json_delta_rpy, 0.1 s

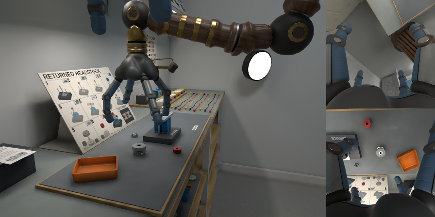R 584 -223 146, 0 0 -100, 83 55 0, 159, tips 0 -91 179, 146 0 157, 0 87 178, -144 0 160. L 558 205 368, 0 0 -100, 0 -100 0, 195, tips 0 110 179, 110 0 179, 0 -110 179, -110 0 179. Base. Camera 412 435 322, 14 -96 -23, -99 -15 0

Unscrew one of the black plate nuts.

{"right": {"position": {"x": -0.1, "y": -1.0, "z": 6.9}, "rotation": {"roll": 0.0, "pitch": 0.1, "yaw": -5.3}, "grip": 0.72, "thumb": {"thumb_x": 0.0, "thumb_y": 2.8, "thumb_z": -0.1}, "middle": {"middle_x": 0.0, "middle_y": -4.0, "middle_z": -0.1}}}
